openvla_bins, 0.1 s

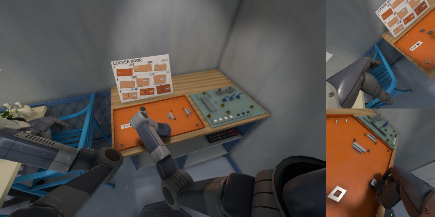R -2 161 739, 0 68 73, 96 -20 19, 8, tips 18 31 108, 18 61 108, 6 45 63, -10 43 56, -22 42 51. L -424 115 503, 0 69 73, 19 71 -67, 96, tips 15 12 123, 21 -106 124, 4 -106 125, -13 -107 122, -28 -104 102. Base. Camera 667, 0 -68 -73

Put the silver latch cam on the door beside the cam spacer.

128 129 129 128 128 128 0 128 128 128 128 128 128 128 128 128 128 128 128 128 128 128 128 128 128 128 128 128 255 128 128 128 128 128 128 128 128 128 128 128 128 128 128 128 128 128 128
